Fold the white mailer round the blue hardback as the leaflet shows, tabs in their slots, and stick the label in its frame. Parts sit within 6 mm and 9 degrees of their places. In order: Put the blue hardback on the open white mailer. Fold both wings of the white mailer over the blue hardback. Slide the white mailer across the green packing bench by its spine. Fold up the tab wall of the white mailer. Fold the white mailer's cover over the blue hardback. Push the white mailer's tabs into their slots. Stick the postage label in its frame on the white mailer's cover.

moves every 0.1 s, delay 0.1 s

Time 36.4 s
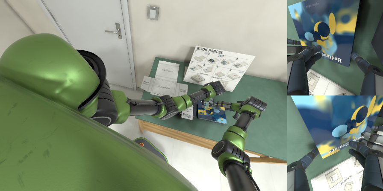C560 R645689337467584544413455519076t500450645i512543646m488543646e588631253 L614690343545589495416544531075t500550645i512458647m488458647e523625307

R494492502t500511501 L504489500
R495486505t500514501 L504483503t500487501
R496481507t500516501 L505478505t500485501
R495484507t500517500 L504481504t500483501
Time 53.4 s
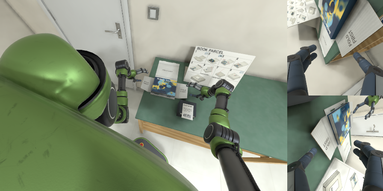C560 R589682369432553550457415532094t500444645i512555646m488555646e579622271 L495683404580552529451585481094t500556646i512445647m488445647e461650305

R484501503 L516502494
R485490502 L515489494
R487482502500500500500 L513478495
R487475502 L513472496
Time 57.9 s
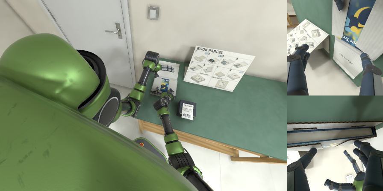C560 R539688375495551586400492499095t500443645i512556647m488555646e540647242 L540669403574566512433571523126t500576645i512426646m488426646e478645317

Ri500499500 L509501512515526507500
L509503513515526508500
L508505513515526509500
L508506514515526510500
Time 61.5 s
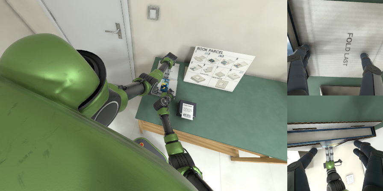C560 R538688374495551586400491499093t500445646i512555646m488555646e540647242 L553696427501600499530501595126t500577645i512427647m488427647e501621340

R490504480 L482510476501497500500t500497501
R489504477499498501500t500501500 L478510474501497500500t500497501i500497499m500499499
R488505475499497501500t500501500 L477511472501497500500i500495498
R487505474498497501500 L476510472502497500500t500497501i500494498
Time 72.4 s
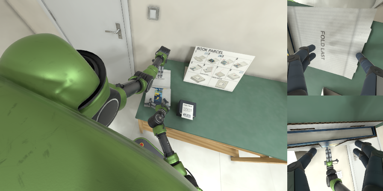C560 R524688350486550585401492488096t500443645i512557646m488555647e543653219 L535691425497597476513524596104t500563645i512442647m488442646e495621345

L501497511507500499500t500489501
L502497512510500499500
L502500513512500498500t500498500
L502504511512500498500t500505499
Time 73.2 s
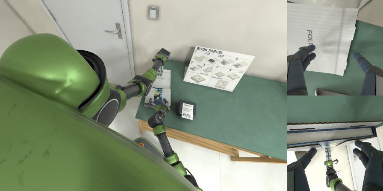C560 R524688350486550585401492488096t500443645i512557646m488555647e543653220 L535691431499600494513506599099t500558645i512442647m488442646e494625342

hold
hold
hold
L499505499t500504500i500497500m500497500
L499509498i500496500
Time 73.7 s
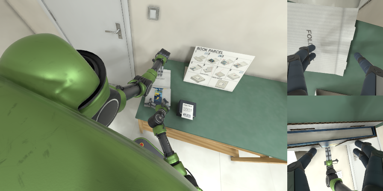C560 R524688350486550585401492488096t500443645i512557646m488555647e543653220 L535691431499600495513505599100t500559645i512442647m488442646e494625341

L499512495t500506500i500494500m500495500
L499512494t500503500i500496500
L499510493t500505500i500494500m500494500
L499507494t500504500i500496500
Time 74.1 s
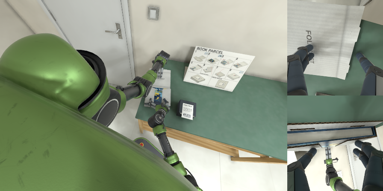C560 R524688350486550585401492488096t500443645i512557646m488555647e543653220 L535695430499600495513505599111t500565645i512437647m488437647e493627340

L499504495
L499503496t500502500
L499503495
L498503494t500499501
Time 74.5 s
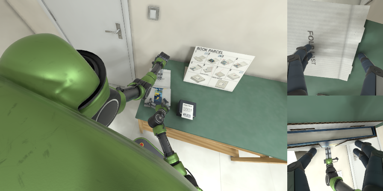C560 R524688350486550585401492488096t500443645i512557646m488555647e543653220 L535696428499600496513504599120t500570645i512433647m488433646e493629338

L498502493
L498502494t500497501
L499502495498500500500
L499501497496500500500t500494501i500503500m500503500
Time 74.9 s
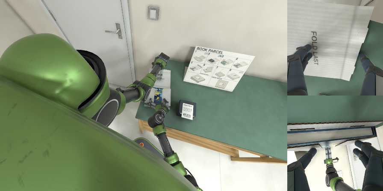C560 R524688350486550585401492488096t500443645i512557646m488555647e543653220 L535696426500600496513504599120t500570645i512433647m488433646e492631336

L500500499494500501500t500495502i500503501m500504501
L500500501493500501500t500486503i500509502m500510502
L500500503492500501500t500476504i500515503m500516503
L500500503491500501500t500473504i500517503m500517503
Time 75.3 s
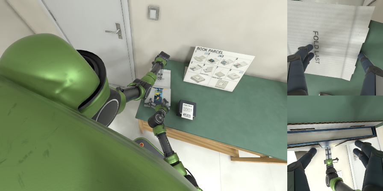C560 R524688350486550585401492488096t500443645i512557646m488555647e543653220 L535695426499600491513509599112t500567646i512439648m488439648e492629338

L499501502491500501500t500471503i500516502m500516502
L499502499490500502500t500471502i500513501m500513501
L499502497490500502500t500468499i500513498m500514498
L499502494491500502500t500469498i500511498
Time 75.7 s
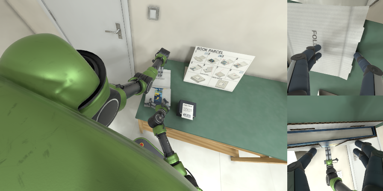C560 R524688350486550585401492488096t500443645i512557646m488555647e543653219 L535693428498599484513516598083t500557647i512457651m488458650e494623344

L498503492493500501500t500503498i500483497m500482497
Lt500505498
Lt500505498
Li500492498
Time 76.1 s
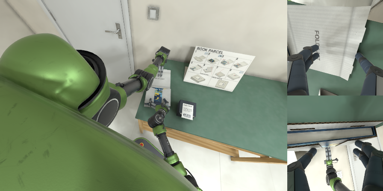C560 R524688350486550585401492488096t500443645i512557646m488555647e543653219 L535693427497598479513521597099t500563644i512447648m488447648e495619347

Lt500496501
Lt500494501
L499503497497500501500t500493502
L499503495496500501500t500492502
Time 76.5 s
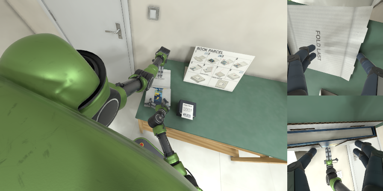C560 R524688350486550585401492488096t500443645i512557646m488555647e543653220 L535693427497598478513522597105t500565644i512442647m488443647e496619347

L499502493495500501500t500491503
L498501492494500501500t500489503
L498500492493500501500t500487503
L498499492493500501500t500484503
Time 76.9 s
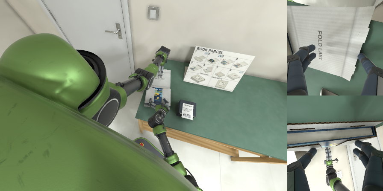C560 R524688350486550585401492488096t500443645i512557646m488555647e543653219 L535692426497597475513525596108t500568644i512442647m488443647e496618347

L498498491t500482504
L498498490t500479504
L498500490496500500500t500477504
Lt500474504
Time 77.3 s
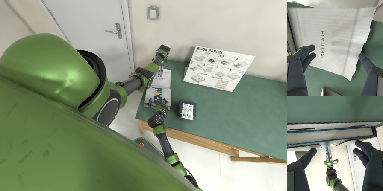C560 R524688349486550585401492488096t500443645i512558646m488555647e543653219 L534690425497596472513528595110t500570643i512442647m488443647e496617348

L499503492t500472504
L499504492497500501500t500470504
Lt500468504
Lt500467503
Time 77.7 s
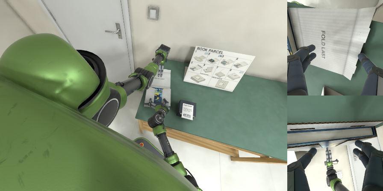C560 R524688349486550585401492488096t500443645i512558646m488555647e543653219 L535690425497596472513528595109t500568643i512442647m488443647e496617348

Lt500466503
Lt500465502
Lt500465502
Lt500473501
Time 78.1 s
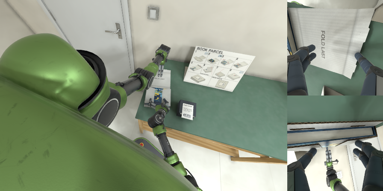C560 R524688350486550585401492488096t500443645i512558646m488555647e543653219 L535690425497596472513528595100t500560645i512442647m488443647e496617348

hold
L499504492495500501500t500476501
L499502491494500501500
L499501491494500501500t500477501
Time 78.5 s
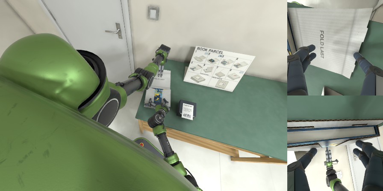C560 R524688350486550585401492488096t500444645i512559646m488555647e543653219 L535690425497596472513529595098t500557645i512442647m488443647e496617348

L499501491494500501500
hold
Lt500478502
L499503492
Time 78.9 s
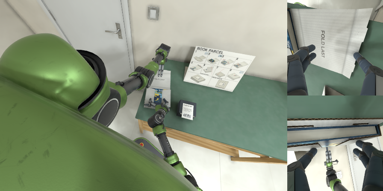C560 R524688350486550585401492488096t500444645i512560646m488555647e543653219 L535689424496595469513531594098t500557646i512442647m488443647e496616349

Lt500479502
hold
Lt500480501
hold
Lt500481501
hold
Lt500482501
hold
Lt500483501
Lt500483500
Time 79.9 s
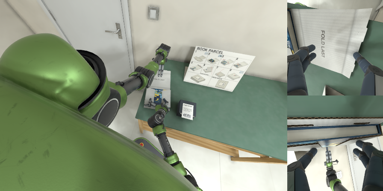C560 R524688350486550585401492488096t500444645i512560646m488555647e543653219 L534689424496595469513531594097t500557646i512442647m488443647e496616349

Lt500484500
hold
Lt500485501
hold
Lt500485501
hold
Lt500486501
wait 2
Lt500487502
hold
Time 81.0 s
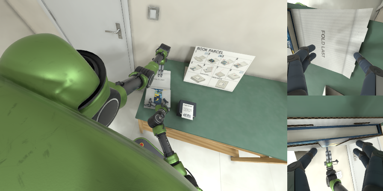C560 R524688350486550585401492488096t500444645i512560646m488555647e543653219 L534689424496595468513532594098t500558645i512442647m488443647e496616349

hold
Lt500487501
hold
hold
Lt500487501
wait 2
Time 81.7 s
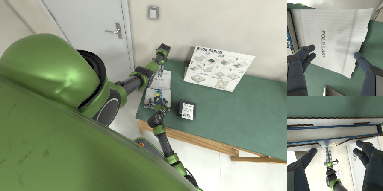C560 R524688350486550585401492488096t500444645i512560646m488555647e543653219 L534689424496595468513532594099t500559645i512442647m488443647e496616349

Lt500488501
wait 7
Lt500489502
hold
hold
hold
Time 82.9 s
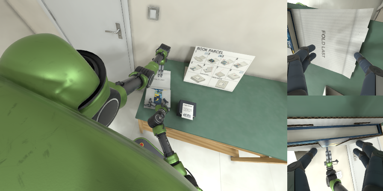C560 R524688350486550585401492488096t500444645i512560646m488555647e543653219 L534689424496595468513532594100t500559646i512442647m488443647e496616349

hold
Lt500488501
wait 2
L499500497499500500500t500489501
R502517499 L497497499501500500500
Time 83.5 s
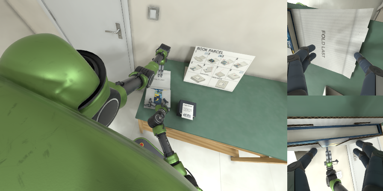C560 R524688350486550585401492488096t500444645i512560646m488555647e543653219 L534689423496595468513532594099t500559646i512442647m488443647e496616349

L493496504504500500500
R503518499 L487498511508500499500
L482504515512500498500
R503519499 L478511518515500498500t500505499
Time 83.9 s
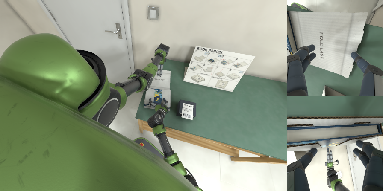C560 R524688350486550586401492488096t500444645i512560646m488555647e543653220 L532688426497597474513526596090t500550647i512442647m488443647e494619347

L479516514515500498500t500509499
L482519509513500498500t500509499
R503520499 L487517503510500499500
L493514500
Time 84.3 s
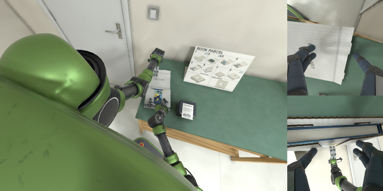C560 R524688350486550586401492488096t500444645i512560646m488555647e543653220 L525693431499600491513509599098t500557646i512442647m488443647e489628341

L497509497503500500500
L499506496t500501500
L499506493
L499506490
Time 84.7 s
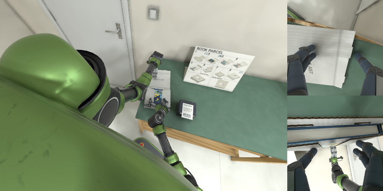C560 R524688351486549586401492488096t500444645i512560646m488555647e543653220 L524696430500600496513504599101t500560645i512442647m488443647e487631338

L498505489
L498506488t500497501
L498506488t500496501m500499500
L499505490497500500500m500498500
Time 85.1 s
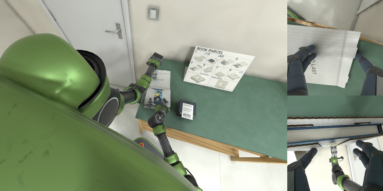C560 R524688351486549586401492488096t500444645i512560646m488555647e543653220 L523696427500600496513504599103t500562645i512442647m488443647e486634334

L499504492494500501500t500494501
L499502495491500502500t500491502
L500500497488500502500t500491502i500503500m500503500
L500499498486500502500t500485503i500507501m500508501
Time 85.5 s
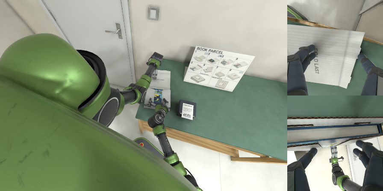C560 R524688350486549586401492488096t500444645i512560646m488555647e544653220 L523695425499600491513509599108t500567644i512442647m488442647e486634334

L500499498485500502500t500479503i500511501m500512501
L500499498485500502500m500510501
L500500497486500502500t500491502i500494499m500494499
L500500496488500502500t500491502
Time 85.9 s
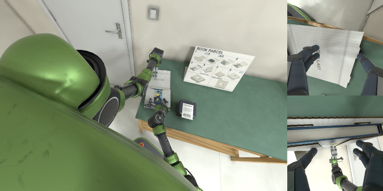C560 R524688350486549586401492488096t500444645i512560646m488555647e543653220 L523693426497598478513522597096t500565644i512452647m488452648e488627342

L499502495490500502500t500489502i500491499
L499503495492500501500t500487503
Lt500485503
L499504495t500483504
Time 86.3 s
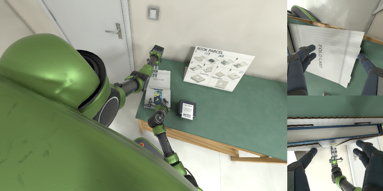C560 R524688350486549586401492488096t500444645i512560646m488555647e543653220 L523692426496596471512529595108t500567643i512442646m488443647e490622347

Lt500481504
Lt500480504
Lt500479503
Lt500478503
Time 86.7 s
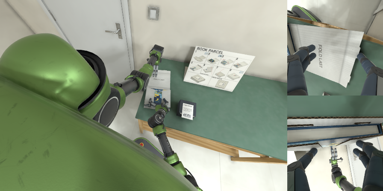C560 R524688350486550586401492488096t500445645i512560646m488555647e543653219 L523691426497596471512530595106t500566644i512442646m488443647e490621347

Lt500477503
Lt500476503
Lt500475503
Lt500475503
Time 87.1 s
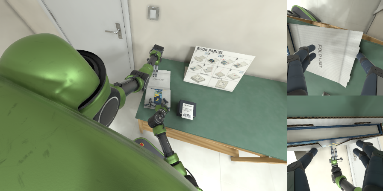C560 R524688350486550586401492488096t500445645i512560646m488555647e543653219 L523691426497596471512530595105t500564644i512442646m488443647e490621347

Lt500474503
Lt500474502
Lt500473502
Lt500473502
Lt500472502
Lt500472502
Lt500471502
hold
Lt500471501
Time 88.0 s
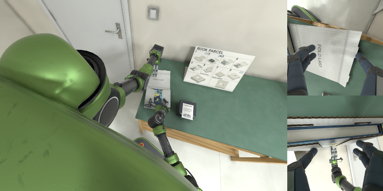C560 R524688350486550586401493488096t500445645i512561645m488555647e544653219 L523691427497596471512529595102t500562645i512442646m488443647e490621347

Lt500470501
hold
hold
Lt500470501
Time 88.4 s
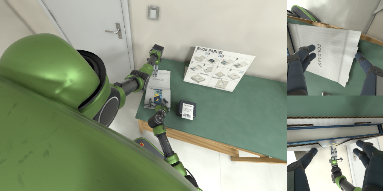C560 R524688350486550586401493488096t500445645i512561645m488555647e544653219 L523691427497596471512529595101t500560645i512442646m488443647e490621347

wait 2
Lt500470501
L500506490
hold
Lt500470501
L500504488495501501500
L499502487t500469501
L499501487494501501500
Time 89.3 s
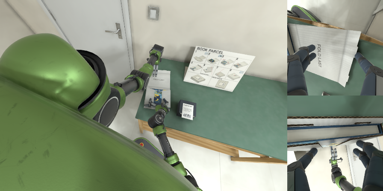C560 R524688350486550586401493488096t500445645i512561645m488555647e544653219 L523691427496596471512529595100t500560645i512442646m488443647e490621347

L500501488493501501500t500470501
L500500489493500501500
L500500490493500501500t500473500
L500500490t500475500
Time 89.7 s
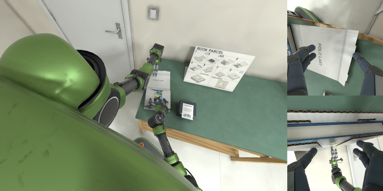C560 R524688350486550586401493488097t500444645i512561645m488555647e544653219 L523690426496595468512532594096t500555646i512442646m488443647e490620348

L500501490494501501500t500476500
L500502492t500484500
Lt500486500
Lt500487500
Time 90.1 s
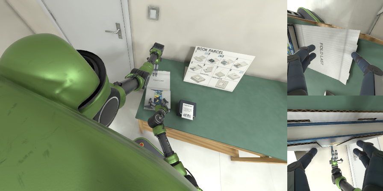C560 R524688350486550586401493488097t500444645i512561645m488555647e544653219 L523689425495594466512535593092t500552647i512442646m488443647e491619349

Lt500488500
Lt500489501
Lt500489501
Lt500490501
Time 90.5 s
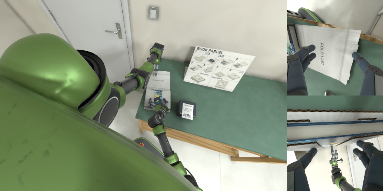C560 R524688350486550586401493488097t500444645i512561645m488555647e544653220 L523689425495594465512535593094t500554646i512442646m488443647e491619349

Lt500490501
L500503495t500491501
Lt500492501
Lt500492501
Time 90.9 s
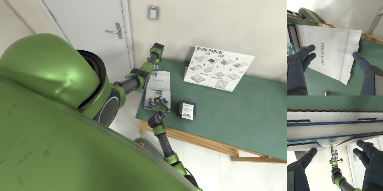C560 R524688350486550586401493488097t500444645i512561645m488555647e543653220 L523689424495593465512536593096t500555646i512442646m488443647e491619349

Lt500493500
hold
Lt500493500
L501502497498500500500t500494501
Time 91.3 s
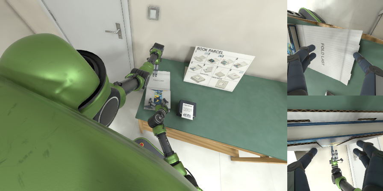C560 R524688350486550586401493488097t500444645i512561645m488555647e543653220 L523689424495593464512536592097t500557646i512442646m488443647e491619349

L501502497
Lt500494501
Lt500494501
Lt500495501
hold
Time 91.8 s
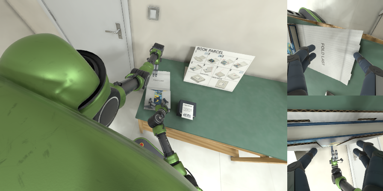C560 R524688350486549586401493488097t500444645i512561645m488555647e543653220 L523689424495593464512536592098t500557646i512442646m488443647e491619349

hold
Lt500495501
hold
Lt500495501
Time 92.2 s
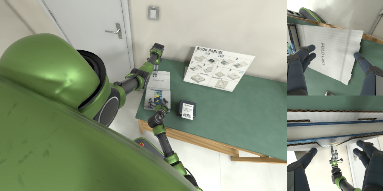C560 R524688350486549586401493488097t500444645i512561645m488555647e543653220 L523689424495593464512536592099t500558646i512442646m488443647e491619349

hold
Lt500496500
hold
hold
hold
Lt500496501
hold
hold
Lt500496501
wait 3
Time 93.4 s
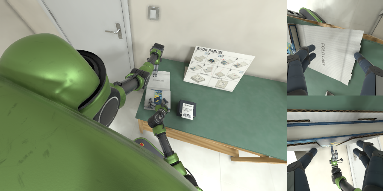C560 R524688350486549586401493488097t500444645i512561645m488555647e543653220 L523689424495593464512536592099t500559646i512442646m488443647e491619349

hold
Lt500497501
hold
hold
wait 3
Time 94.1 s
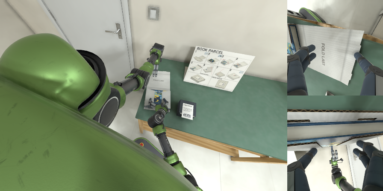C560 R524688350486549586401493488097t500444645i512561645m488555647e543653220 L523689424495593464512537592100t500559646i512442646m488443647e491619349

Lt500496500
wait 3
L499496502500500500500i500502500m500502500
L497492505501499500500t500493501i500506501m500505501
L493491510502498500500i500505501
L489494513503497501500t500494500i500506500m500506500
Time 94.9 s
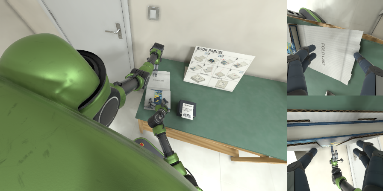C560 R524688350486549586401493488097t500444645i512561645m488555647e543653220 L522688424495593464512536593095t500556646i512444647m488444647e490619349

L486498514504496501500t500495500i500505500m500506500
L484501513504496501500t500497499m500503499
L482504511504496501500t500496500i500504500m500504500
L482506509504496501500t500496500m500503500
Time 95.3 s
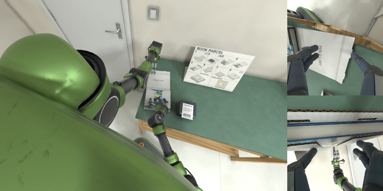C560 R524688350486549586401493488097t500444645i512561645m488555647e543653220 L518687429496595468508532594082t500550646i512450647m488451647e489619350

L484508507505496501500t500486499i500511500m500511500
L486509506505497500500t500496500i500504500m500505500
L490511505504498500500t500497500i500504500m500505500
L493511505503499500500t500495500i500503500m500504500
